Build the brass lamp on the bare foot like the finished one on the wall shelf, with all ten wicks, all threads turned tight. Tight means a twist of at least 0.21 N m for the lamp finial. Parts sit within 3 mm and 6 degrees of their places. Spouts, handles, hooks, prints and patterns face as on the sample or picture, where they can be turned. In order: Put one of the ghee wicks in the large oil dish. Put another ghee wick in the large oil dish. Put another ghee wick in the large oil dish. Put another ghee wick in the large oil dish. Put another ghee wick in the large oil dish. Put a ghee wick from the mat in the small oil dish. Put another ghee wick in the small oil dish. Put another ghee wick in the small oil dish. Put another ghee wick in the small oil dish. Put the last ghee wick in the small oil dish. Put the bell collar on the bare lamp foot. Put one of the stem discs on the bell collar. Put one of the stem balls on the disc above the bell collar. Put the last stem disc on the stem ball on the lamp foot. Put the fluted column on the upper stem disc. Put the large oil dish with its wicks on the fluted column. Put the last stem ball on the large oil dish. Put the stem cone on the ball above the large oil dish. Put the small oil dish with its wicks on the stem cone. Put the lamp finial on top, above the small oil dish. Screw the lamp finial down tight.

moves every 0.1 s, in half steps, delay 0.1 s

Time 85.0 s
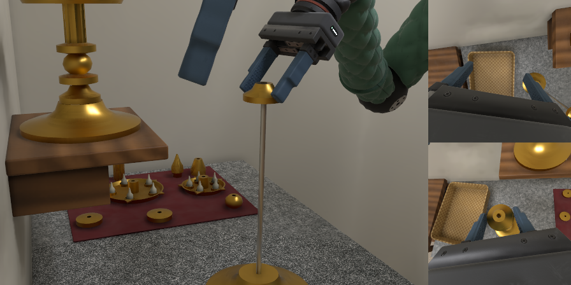C516 R515530418445574461442500582058e600546538 L495514352467593487498513599110e603504280

R502540500
R502570500
R504590501
R504602501
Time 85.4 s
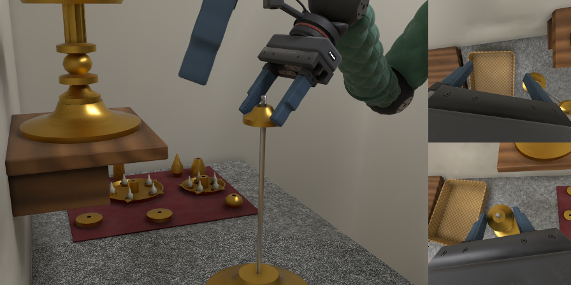C516 R515540418445574461442500582057e604548539 L495514352467593487498513599110e603504280

R504604501
R504610501
R504606501e529510499
R502606500
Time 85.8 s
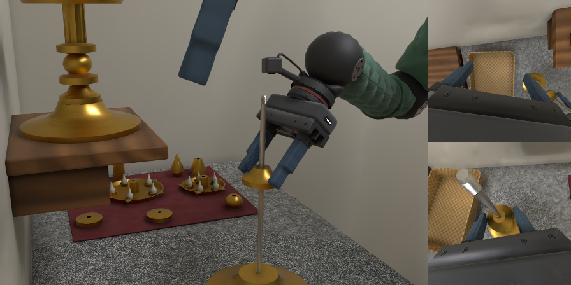C516 R515563418445574461442500582057e614551541 L495514352467593487498513599110e603504280

R504608501
R504602501
R504592501
R502574500
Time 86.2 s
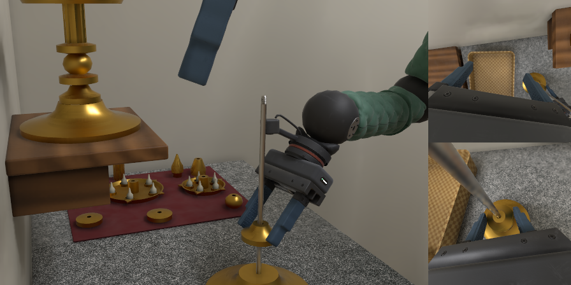C516 R515586418445574461442500582057e621553540 L495514352467593487498513599110e603504280

R502554500
R504536501
R504522501
R502510500
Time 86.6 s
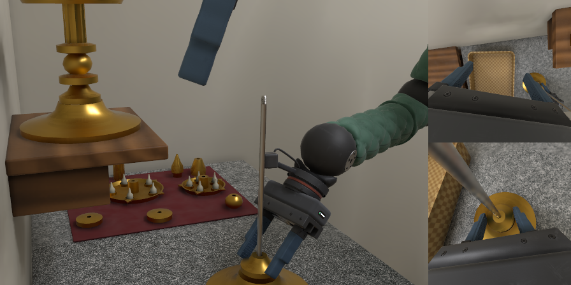C516 R515597418445574461442500582057e624555538 L495514352467593487498513599110e603504280

hold
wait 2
R502496500500500500513
hold
hold
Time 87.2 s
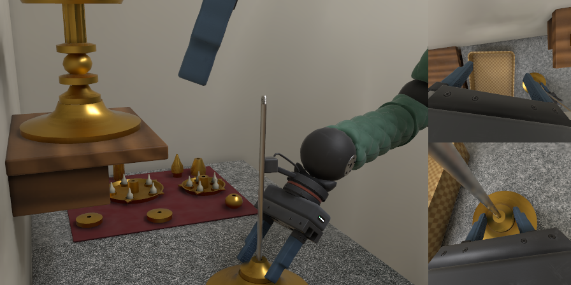C516 R515598418445574461442500582057e625555538 L495514352467593487498513599110e603504280

hold
R509490506
R519476515
R524462535500502500500
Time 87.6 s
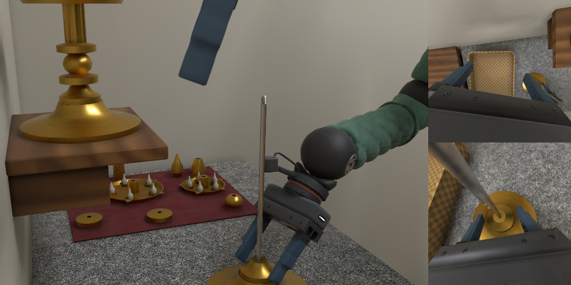C516 R515598418445574461442500582070e625555538 L495514352467593487498513599110e603504280

R522452559500508500500
R508460582500516500500e519480548
R483482599500522500500
R463500606500526500500
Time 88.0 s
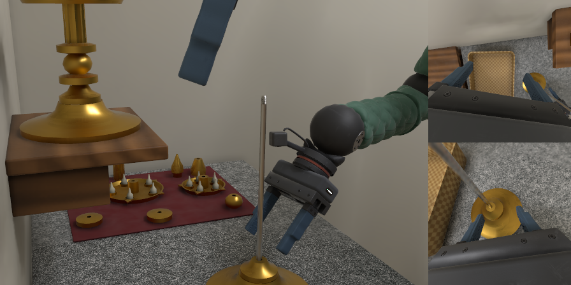C516 R519590429443574465447500585070e630552547 L495514352467593487498513599110e603504280

R453508606500528500500
R448510600500528500500
R440508598502528500500
R433508594502528500500
